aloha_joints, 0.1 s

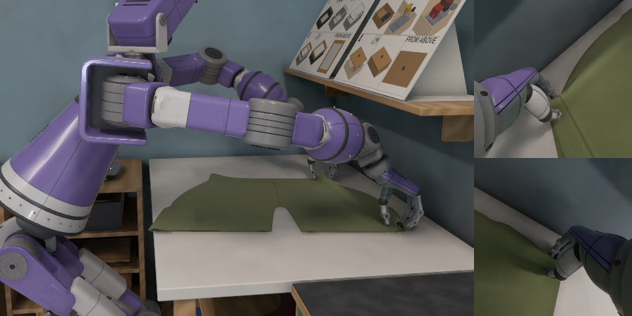R joints 117 34 -100 70 -121 53 -121, 701 -208 16, 0 0 -100, 99 -16 0, 22, tips 15 25 124, 21 60 125, 4 62 125, -12 62 122. L joints -46 140 51 82 74 -31 48, 659 221 16, 0 0 -100, -99 16 0, 21, tips 15 -25 124, 21 -62 125, 4 -61 125, -12 -62 122. Torso joints 346. Base. Camera 93 -1423 463, 17 96 -22, 98 -18 1
[-0.805, 2.443, 0.896, 1.427, 1.298, -0.535, 0.839, 0.22, 0.015, -0.025, 0.124, 0.021, -0.062, 0.125, 0.004, -0.061, 0.125, -0.012, -0.062, 0.122, 2.039, 0.602, -1.746, 1.216, -2.118, 0.920, -2.116, 0.23, 0.015, 0.025, 0.124, 0.021, 0.060, 0.125, 0.004, 0.062, 0.125, -0.012, 0.062, 0.122, 0.346, 0.000, 0.000, 0.000]

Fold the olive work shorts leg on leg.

[-0.804, 2.436, 0.893, 1.442, 1.279, -0.535, 0.857, 0.14, 0.015, -0.029, 0.124, 0.021, -0.057, 0.126, 0.004, -0.056, 0.126, -0.012, -0.057, 0.122, 2.038, 0.608, -1.748, 1.232, -2.126, 0.923, -2.104, 0.14, 0.015, 0.030, 0.124, 0.021, 0.055, 0.125, 0.004, 0.057, 0.125, -0.012, 0.057, 0.122, 0.346, 0.000, 0.000, 0.000]
